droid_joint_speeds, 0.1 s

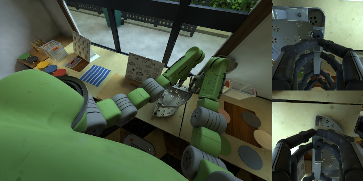R joints -1 21 59 27 128 137 -56, 619 -191 317, 0 0 -100, -100 -8 0, 0, tips 18 -11 142, 18 4 140, -18 18 146, -18 -16 146. L joints -26 45 28 36 126 140 -26, 614 -63 338, 0 0 -100, 100 2 0, 0, tips 18 6 142, 18 -4 140, -18 -13 146, -18 12 146. Torso joints 836. Base. Camera 98 30 908, 47 24 -85, 45 -89 0

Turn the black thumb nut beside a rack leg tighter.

[0.00, -0.01, -0.03, 0.07, -0.04, 0.05, 0.26, 0.84, 0.000, 0.023, -0.009, 0.000, -0.040, -0.014, 0.000, -0.036, -0.013, 0.000, 0.034, -0.013, 0.00, 0.00, 0.00, 0.00, 0.00, 0.00, 0.00, 1.00, 0.000, 0.068, 0.027, 0.000, -0.097, 0.042, 0.000, -0.096, 0.051, 0.000, 0.096, 0.056, 0.000, 0.000, 0.000, 0.00]
